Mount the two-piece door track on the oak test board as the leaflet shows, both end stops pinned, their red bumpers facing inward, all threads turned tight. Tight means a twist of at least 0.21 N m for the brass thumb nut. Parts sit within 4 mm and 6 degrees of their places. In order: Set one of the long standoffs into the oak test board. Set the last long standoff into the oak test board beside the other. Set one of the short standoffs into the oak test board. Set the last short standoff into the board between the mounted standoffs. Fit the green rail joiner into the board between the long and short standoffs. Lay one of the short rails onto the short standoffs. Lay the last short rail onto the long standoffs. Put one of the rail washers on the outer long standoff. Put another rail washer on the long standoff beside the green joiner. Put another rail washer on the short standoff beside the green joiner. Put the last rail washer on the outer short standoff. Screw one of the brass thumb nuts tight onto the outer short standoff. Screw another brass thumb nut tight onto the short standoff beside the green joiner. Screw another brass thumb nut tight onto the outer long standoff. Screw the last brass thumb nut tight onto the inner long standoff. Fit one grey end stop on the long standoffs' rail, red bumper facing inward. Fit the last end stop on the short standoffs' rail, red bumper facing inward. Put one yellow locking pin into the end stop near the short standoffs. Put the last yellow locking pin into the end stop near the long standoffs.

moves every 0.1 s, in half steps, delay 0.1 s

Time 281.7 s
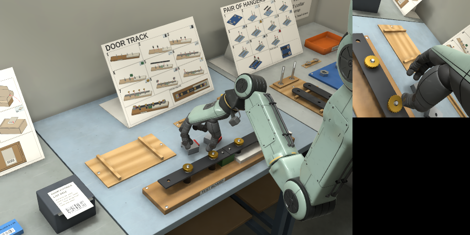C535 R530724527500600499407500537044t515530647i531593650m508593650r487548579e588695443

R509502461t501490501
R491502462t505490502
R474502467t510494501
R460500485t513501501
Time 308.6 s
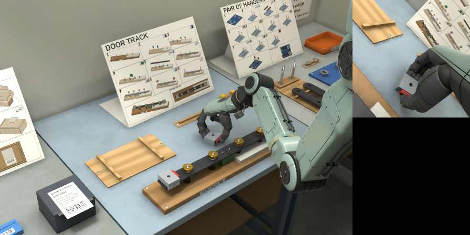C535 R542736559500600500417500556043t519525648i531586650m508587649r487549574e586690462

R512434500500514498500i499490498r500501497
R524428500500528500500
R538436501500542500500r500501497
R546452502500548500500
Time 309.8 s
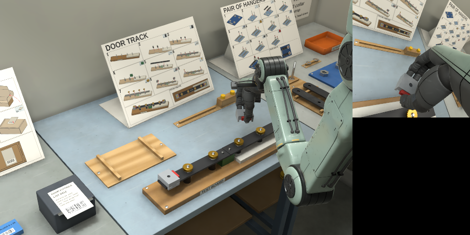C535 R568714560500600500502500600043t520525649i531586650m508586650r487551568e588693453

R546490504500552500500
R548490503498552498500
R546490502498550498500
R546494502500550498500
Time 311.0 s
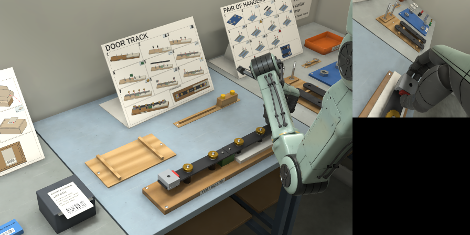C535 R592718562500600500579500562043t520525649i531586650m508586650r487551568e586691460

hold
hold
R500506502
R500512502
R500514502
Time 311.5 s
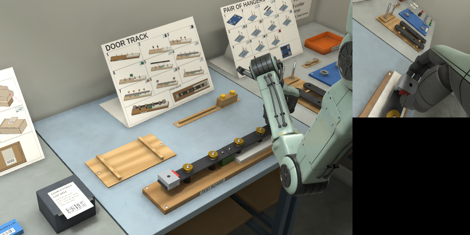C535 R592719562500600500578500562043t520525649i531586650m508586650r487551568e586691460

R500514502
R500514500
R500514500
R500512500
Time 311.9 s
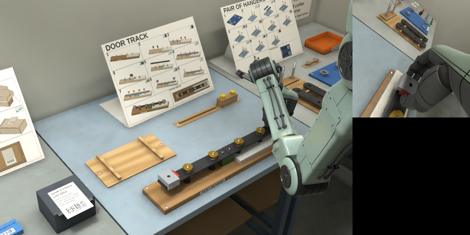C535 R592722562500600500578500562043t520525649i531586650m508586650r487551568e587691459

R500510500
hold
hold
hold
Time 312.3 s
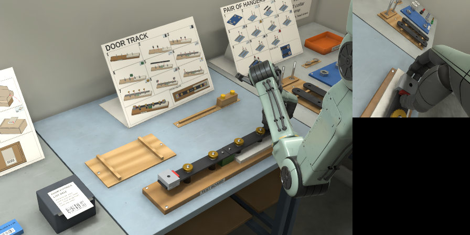C535 R592724562500600500578500562043t520525649i531586650m508586650r487551568e587691459

R500500500t501510498i500495499m500495498
Rt500499500i500499500m500499500
Ri500501500m500501500
hold
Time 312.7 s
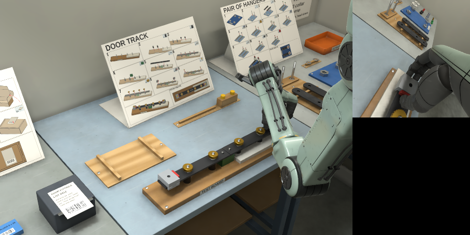C535 R592724562500600500578500562046t520522649i531587650m509587650r487551568e587691459

Rt500501500i500502500m500502500
Rt500499500
Rt500496500i500505500m500505500r500500501
Rt500495500i500505500m500506500r500498506
Rr500499506
Rt500499500i500502500r500499507
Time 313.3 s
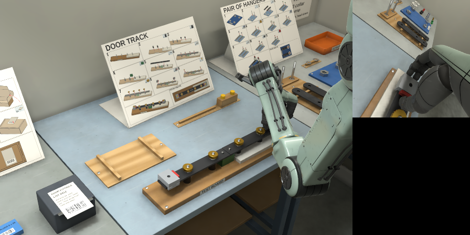C535 R592724562500600500578500562055t519519649i531593650m509593650r487550571e587691459

Rr500499506
Rr500499505
hold
Rr500500502
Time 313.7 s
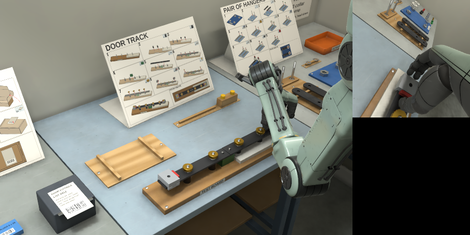C535 R592724562500600500578500562057t519518649i531594650m509595650r487548579e587691459

hold
hold
R500480500
R497464506500496500500
R483466536500484500500
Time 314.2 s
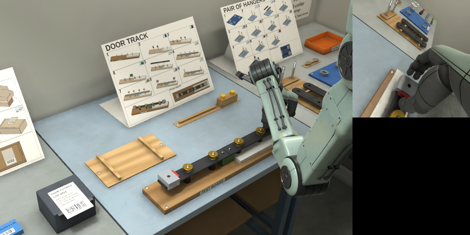C535 R591720563500600500578499563057t519518649i531594650m509595650r487548580e586691460

R469478568498470500500
R458492596498458500500
R451506611500452502500
R448512617502450502500
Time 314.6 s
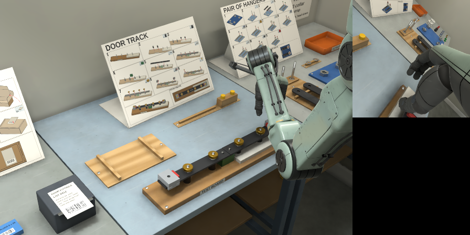C535 R583718582500600499556501583057t519518649i531594650m509595650r487548580e584685474

R448512615502450500500
R451510603504454501500
R457510592504460503500
R463510581504464503500
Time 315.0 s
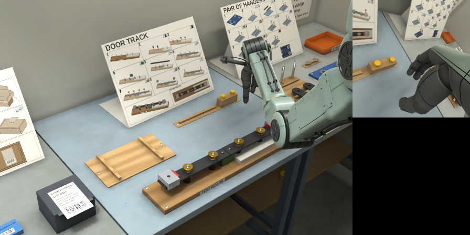C535 R572721605501600498525501597057t519518649i531594650m509595650r487548580e583673491

R469510568504470503500
R473510558502474500500
R476512553502476500500
R482514541504482501500
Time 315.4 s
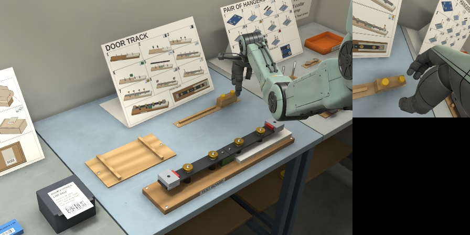C535 R565723618501600499504501600057t519518649i531594650m509595650r487548580e582661504

R489516528502488502500
R494510513502494502500
R497502504502498500500
hold
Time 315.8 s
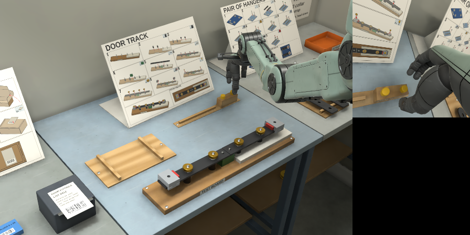C535 R564725622500600499498501600057t519518649i531594650m509595650r487548580e581655508

hold
R500510500t500503500i500498500m500497500
R502518500502502500500t500506500i500494500m500494500
R502520500t500509500i500491500m500491500
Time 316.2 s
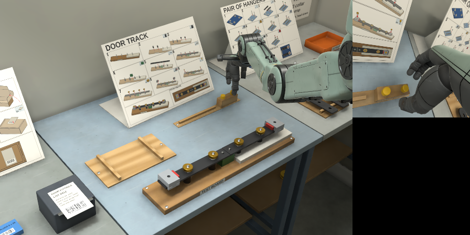C535 R564727622500600500499500600052t520520649i531592650m509592650r487548580e581655508

R500518500t500511500i500489500m500490500
R500514500t500502500i500499500m500499500
R500512500t500508498i499496499m499496498r500500498
Rt499500500i500498500m500497500r499500500
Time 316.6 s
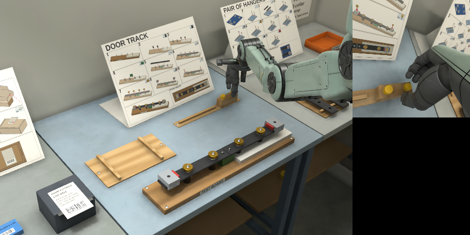C535 R564731622500600500499500600038t520528649i531585650m508585650r487548579e581654509

R500502500t500503500i500496500
Rt500503500m500499500r499500500
Rt500499500m500499500r500500501
Rt500502500i500498500m500497500
Rt500503500i500496500m500496500
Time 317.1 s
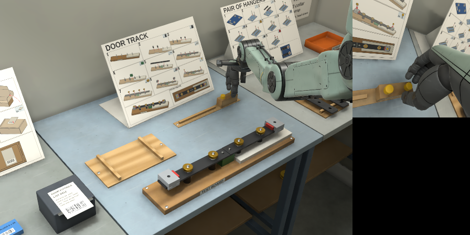C535 R564731622500600500499500600030t519531648i531580650m508581650r486548580e581654509

Ri500496500m500496500
Rt500504500i500495500m500495500
Rt500503500i500495500
Ri500495500m500496500
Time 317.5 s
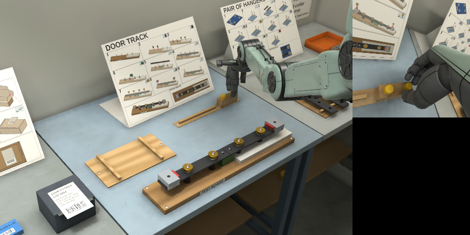C535 R564731622500600500499500600020t520536648i531575650m508575650r486548580e581654509

Rt500503500i500495500m500495500
Rt500503500i500495500
Rt500503500i500495500m500495500
Rt500503500i500495500m500495500
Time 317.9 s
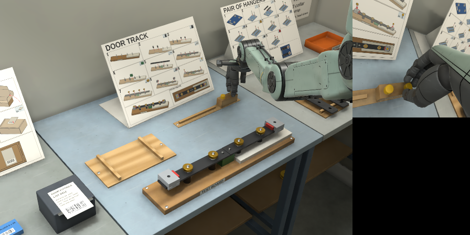C535 R564731622500600500499500600012t520539648i531569650m508570650r486548580e581654509

Rt500504500i500499500m500498500
Rt500505499i499497499m500498499r501500499
Rt501512496i498494497m499495497r501500496
Rt502518493i498490496m499491495
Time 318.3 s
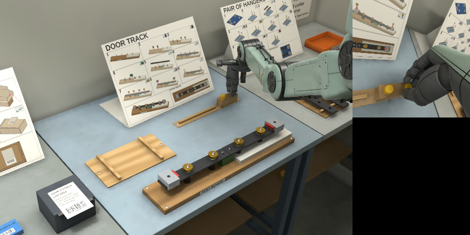C535 R564731622500600500499500600009t520541648i531568650m508569650r487548579e581654509

R500498500t502517494r500500496
R500486500t501514496i499492497m500492497r500500497
R500474500t501511497i498493498m500494498r500500497
R500468500r500500497
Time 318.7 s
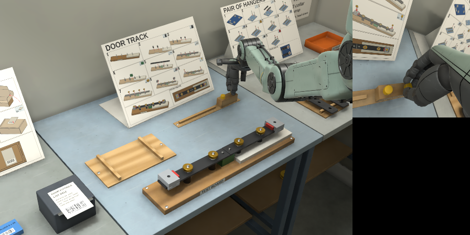C535 R564728622500600500499500600007t520541648i531567650m508568650r487548574e581655508

R500466498r500500497
R503462492r500501497
R507462483500498500500t501512496r500501497
R516468466t501513496i499492497m499493497r500501497
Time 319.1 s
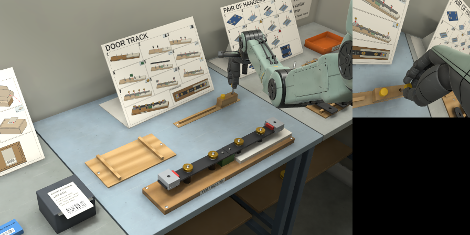C535 R565720621500600501498499600007t520541648i530567650m508568650r487549570e582660505

R523476451498496500500t501515496i499491497
R527480442t502517494i498490496m499492496r499501498
R531480432498496502500r499502499
R534484425498494502500t502518494m500491496
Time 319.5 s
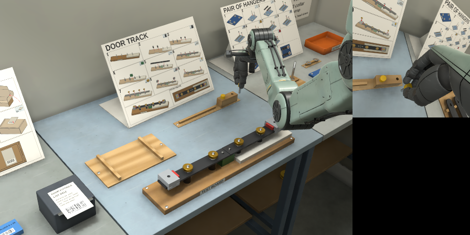C535 R570715608500600501496499600006t520542648i531566650m507568649r486551568e586672493

R540486418498494500500
R543486410498494500500
R546486403498494500500
R549486397498494500500
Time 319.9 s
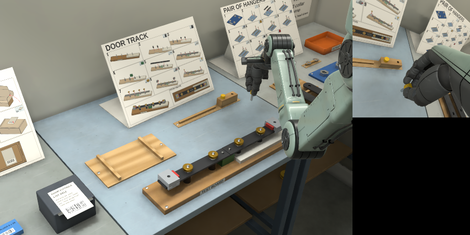C535 R580711589500600501491499600006t519542648i531566650m508568650r486552568e591683477

R550488393498494500500
R547492399498494500500
R543498410496494499500
R530508436496496499500
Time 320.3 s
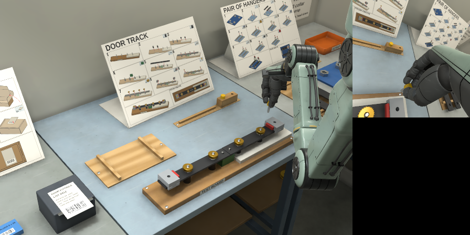C535 R590709567500600502487498599006t519542648i531566650m508568650r486552568e595691460

R517516464
R509514485498498502500
hold
R500502500498500500500
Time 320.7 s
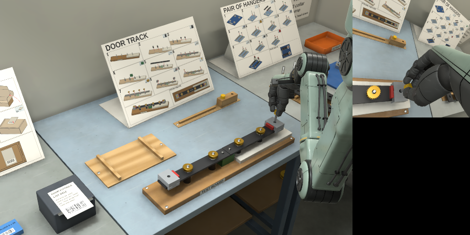C535 R592711562499600501485499599006t519542648i531566650m508568650r486552568e596692455

R500500500
hold
R501500504
R501502506
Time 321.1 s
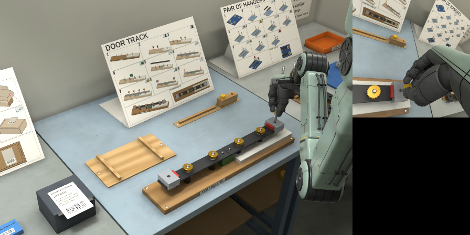C535 R592711562500600500486500599006t519542648i531566650m508568650r486552568e596692456

R499506504
R500510500
R500514498
R500514498
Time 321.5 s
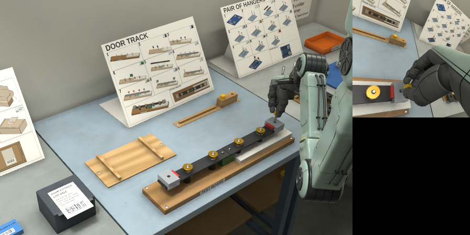C535 R593714563500600500486500599006t519542648i531566650m508568650r486552568e596692456

R500514500
R500514500
R500514500
R500516500
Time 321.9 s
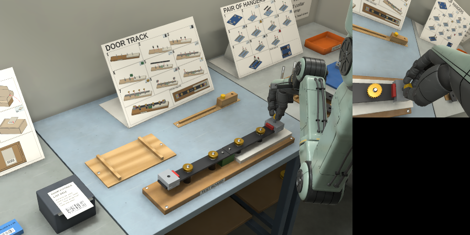C535 R593717563500600500486500599006t519542648i531566650m508568650r486552568e595693454

R500514500
R500512498
R500508498
R500506500
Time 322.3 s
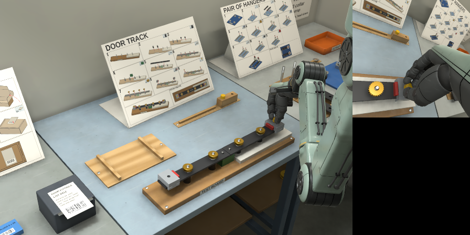C535 R593720562500600500486500599006t519542648i531566650m508568650r486552568e595693453

hold
hold
hold
Rt501509498i499495499m500495498
Rt501500500i500499500m500499500
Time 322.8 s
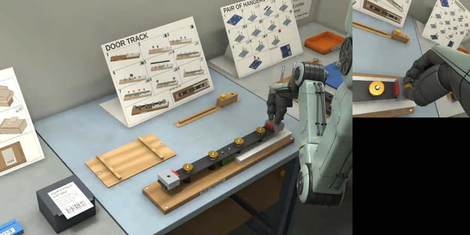C535 R593720562500600500486500599007t519541648i531566650m508568650r486552568e595693453

Rt500499500i500501500m500501500
hold
Rt500500499i500501499m500501499
Ri500501500m500502500
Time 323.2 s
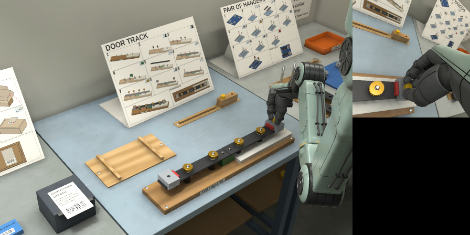C535 R593720562500600500486500599010t520539648i531568650m508570650r486552568e595693453

Rt500496500i500506500m500506500r500500501
Rt500490500i500513500m500512500r500498505
Ri499513500r501497508
Rt500495500i500507500m500506500r501497508
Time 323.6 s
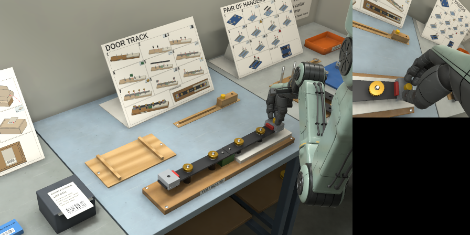C535 R593720562500600500486500599029t520532648i531579650m508580650r486550572e595693453

Rr500499506
Rt500501501r500500504
hold
Rr500500502
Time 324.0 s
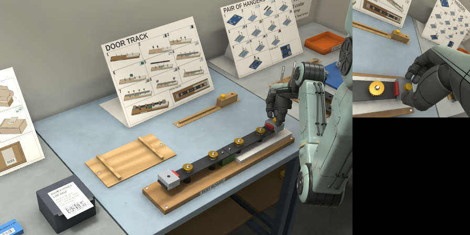C535 R593720562500600500486500599031t520531649i531581650m508581650r487549579e595693453

hold
hold
R498482500
R495466507
R475468534500498500500
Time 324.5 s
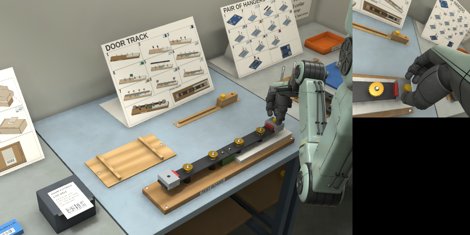C535 R592716563500600500486500599031t520531649i531581650m508581650r487548580e595692455

R454482565500494500500
R437498588500492500500
R429510597500494500500
R429518597500494500500
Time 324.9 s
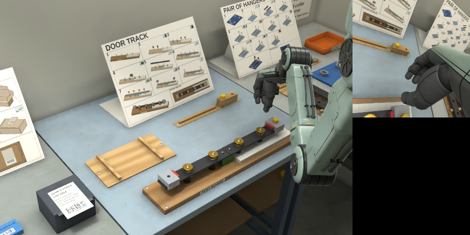C535 R579715580500600499481501598031t520531649i531581650m508581650r487548580e592686471

R430520595502494500500
R435520590502494500500
R440518584502494500500
R443518575504494501500
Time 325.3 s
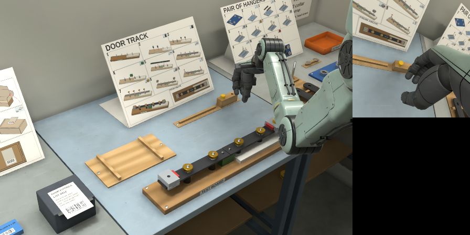C535 R565719600500600498476502597031t520531649i531581650m508581650r487548580e586676488

R451520566504496501500
R457520557502496500500
R467520545
R480518529504498501500
